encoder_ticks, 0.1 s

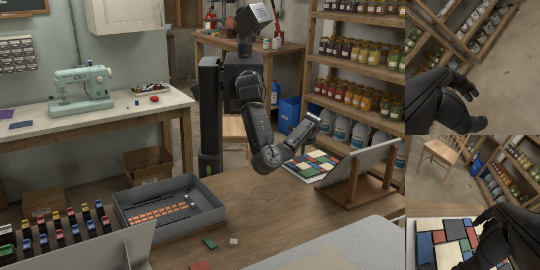R joints 12 47 -34 133 67 -72 -23, 319 -101 106, -7 4 -100, 21 98 3, 48, tips 12 -2 105, 13 80 105, 5 36 62, -8 34 56, -18 33 50. L joints -59 5 75 130 78 -69 -33, 100 491 127, -1 0 -100, -97 -23 1, 32, tips 13 -17 104, 20 -61 105, 5 -62 105, -9 -34 55, -18 -33 50. Torso joints 786. Base. Camera 56 -1605 837, -12 91 -41, 99 11 -3
2182,2583,1662,3559,2806,1224,1790,48,12,-2,105,13,80,105,5,36,62,-8,34,56,-18,33,50,1372,2100,2898,3531,2936,1261,1676,32,13,-17,104,20,-61,105,5,-62,105,-9,-34,55,-18,-33,50,786,0,0,2048

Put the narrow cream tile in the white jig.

2301,2583,1598,3510,2880,1199,1690,48,12,-2,105,13,80,105,5,37,62,-8,33,55,-18,33,50,1372,2100,2899,3531,2937,1261,1676,31,13,-17,104,20,-61,105,5,-62,105,-9,-34,55,-18,-33,50,785,0,0,2048
